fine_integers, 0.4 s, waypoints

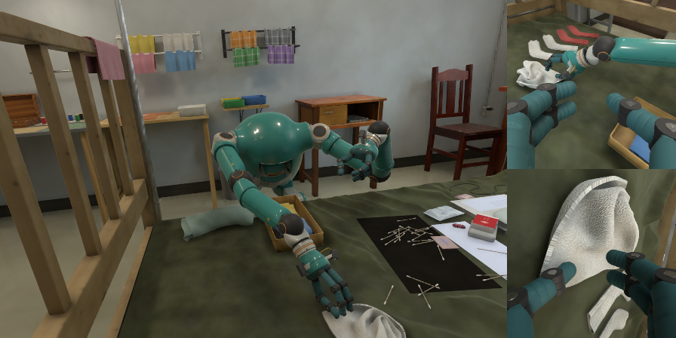R 955 -76 42, 77 24 -60, 57 18 80, 30, tips 0 -24 145, 12 23 147, -12 23 147. L 674 102 271, 48 -77 -42, -85 -53 1, 30, tips 0 24 145, 12 -23 146, -12 -23 146. Base. Camera 1448 -365 597, -93 19 -32, 22 97 -6
95523,-7562,4179,14231,19481,9709,3018,0,-2436,14546,1151,2288,14700,-1152,2296,14679,67374,10210,27136,20000,-10958,12705,2987,0,2396,14543,1151,-2300,14635,-1152,-2303,14629,0,0,0

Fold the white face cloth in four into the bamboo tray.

95686,-7611,3389,14203,19519,9602,2993,0,-2413,14604,1152,2280,14705,-1152,2288,14685,67372,10217,27139,19993,-10956,12706,3020,0,2427,14551,1151,-2336,14644,-1151,-2339,14639,0,3,0
